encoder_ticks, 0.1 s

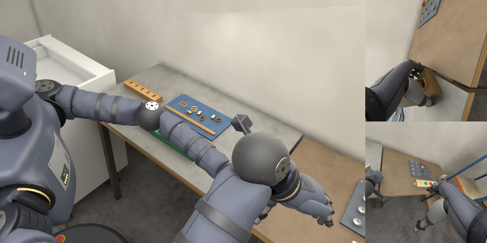R joints 118 54 -82 86 -95 90 -148, 579 -321 333, 0 0 -100, 100 0 0, 96, tips 15 -12 123, 21 106 124, 4 106 125, -13 107 122, -28 104 102. L joints 84 -14 -94 44 42 -83 59, 674 -61 21, 3 38 -92, -100 -5 -5, 77, tips 16 0 124, 21 -92 125, 4 -93 125, -13 -92 122, -27 -91 109. Torso joints 565. Base. Camera 313 -547 802, 19 73 -66, 97 -22 3
3388,2665,1111,3029,963,3070,360,96,15,-12,123,21,106,124,4,106,125,-13,107,122,-28,104,102,3005,1890,983,2552,2527,1099,2722,77,16,0,124,21,-92,125,4,-93,125,-13,-92,122,-27,-91,109,565,0,0,2048

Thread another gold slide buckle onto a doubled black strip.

3388,2665,1111,3029,963,3070,360,96,15,-12,123,21,106,124,4,106,125,-13,107,122,-28,104,102,3005,1891,984,2552,2527,1098,2722,60,16,-26,123,21,-78,125,4,-90,125,-13,-89,122,-28,-90,109,565,0,0,2048
